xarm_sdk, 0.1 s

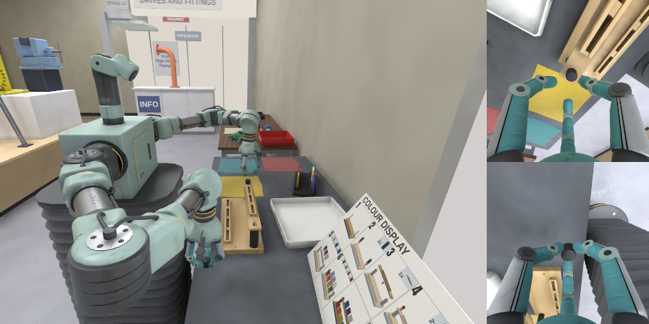R 334 -259 111, 0 0 -100, -86 51 0, 18, tips 0 -16 146, 15 9 146, -16 9 146. L 485 230 171, 0 0 -100, -50 -87 0, 41, tips 0 29 146, 25 -14 147, -25 -14 146. Base. Camera 406 -779 617, 5 93 -37, 100 -5 1
right.set_servo_cartesian([334.3, -259.1, 111.2, 179.9, 0.2, -120.5])
right.set_gripper_position(108)
right.move_thumb(0.0, -15.7, 145.5)
right.move_index(15.1, 8.8, 145.6)
right.move_middle(-15.5, 9.1, 145.5)
left.set_servo_cartesian([484.8, 230.3, 171.4, -179.9, -0.1, -29.7])
left.set_gripper_position(247)
left.move_thumb(0.0, 29.1, 146.4)
left.move_index(24.5, -13.9, 146.6)
left.move_middle(-25.0, -13.9, 146.1)
base.move(0.0, 0.0, 0.0)

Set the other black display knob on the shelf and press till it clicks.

right.set_servo_cartesian([373.8, -219.4, 142.1, 179.8, 0.1, -122.3])
right.set_gripper_position(20)
right.move_thumb(0.0, -7.2, 141.7)
right.move_index(3.2, 1.7, 139.7)
right.move_middle(-4.9, 2.9, 139.8)
left.set_servo_cartesian([494.3, 251.2, 186.8, -179.9, -0.1, -29.7])
left.move_thumb(0.0, 28.4, 146.6)
left.move_index(24.6, -13.8, 146.7)
left.move_middle(-25.0, -14.1, 146.1)
